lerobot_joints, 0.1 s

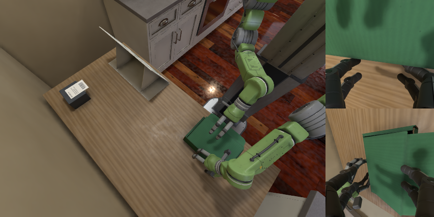R joints -37 -45 60 91 8 -90 -113, 431 -28 953, 56 4 -83, -83 6 -56, 87, tips 18 -53 147, 18 50 147, -18 53 147, -18 -53 146. L joints -12 16 44 23 46 -96 -53, 575 19 858, -1 -30 -95, 3 95 -30, 76, tips 19 46 147, 18 -46 146, -18 -46 147, -18 46 147. Torso joints 803. Base. Camera 766 -95 1625, -31 -27 -91, -70 72 2
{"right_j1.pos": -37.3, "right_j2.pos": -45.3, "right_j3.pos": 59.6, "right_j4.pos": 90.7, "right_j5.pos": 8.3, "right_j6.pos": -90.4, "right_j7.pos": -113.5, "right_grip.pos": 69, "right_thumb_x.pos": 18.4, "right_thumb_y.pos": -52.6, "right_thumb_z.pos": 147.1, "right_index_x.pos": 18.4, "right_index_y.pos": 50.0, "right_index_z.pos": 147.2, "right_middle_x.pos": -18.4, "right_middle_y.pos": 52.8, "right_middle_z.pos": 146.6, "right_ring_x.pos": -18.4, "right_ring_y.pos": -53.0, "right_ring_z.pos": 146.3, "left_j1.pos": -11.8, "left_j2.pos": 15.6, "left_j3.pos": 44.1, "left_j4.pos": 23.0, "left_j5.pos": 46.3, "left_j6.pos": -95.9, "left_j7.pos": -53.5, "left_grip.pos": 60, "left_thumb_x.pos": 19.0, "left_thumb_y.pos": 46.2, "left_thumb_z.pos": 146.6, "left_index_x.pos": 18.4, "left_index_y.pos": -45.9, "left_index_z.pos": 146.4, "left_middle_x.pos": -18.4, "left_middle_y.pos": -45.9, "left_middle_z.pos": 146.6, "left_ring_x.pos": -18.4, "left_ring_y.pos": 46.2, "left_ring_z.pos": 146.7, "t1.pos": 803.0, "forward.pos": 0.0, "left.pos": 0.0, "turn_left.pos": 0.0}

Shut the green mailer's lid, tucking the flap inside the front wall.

{"right_j1.pos": -40.9, "right_j2.pos": -48.5, "right_j3.pos": 57.5, "right_j4.pos": 93.1, "right_j5.pos": 4.7, "right_j6.pos": -87.4, "right_j7.pos": -110.1, "right_grip.pos": 64, "right_thumb_x.pos": 18.4, "right_thumb_y.pos": -52.4, "right_thumb_z.pos": 146.5, "right_index_x.pos": 18.4, "right_index_y.pos": 45.1, "right_index_z.pos": 147.5, "right_middle_x.pos": -18.4, "right_middle_y.pos": 53.4, "right_middle_z.pos": 146.5, "right_ring_x.pos": -18.4, "right_ring_y.pos": -53.5, "right_ring_z.pos": 146.2, "left_j1.pos": -11.9, "left_j2.pos": 15.3, "left_j3.pos": 44.3, "left_j4.pos": 23.1, "left_j5.pos": 46.3, "left_j6.pos": -96.0, "left_j7.pos": -53.4, "left_grip.pos": 61, "left_thumb_x.pos": 18.4, "left_thumb_y.pos": 45.7, "left_thumb_z.pos": 146.6, "left_index_x.pos": 18.4, "left_index_y.pos": -46.7, "left_index_z.pos": 146.2, "left_middle_x.pos": -18.4, "left_middle_y.pos": -46.0, "left_middle_z.pos": 146.5, "left_ring_x.pos": -18.4, "left_ring_y.pos": 45.7, "left_ring_z.pos": 146.8, "t1.pos": 803.0, "forward.pos": 0.1, "left.pos": -0.2, "turn_left.pos": 0.0}
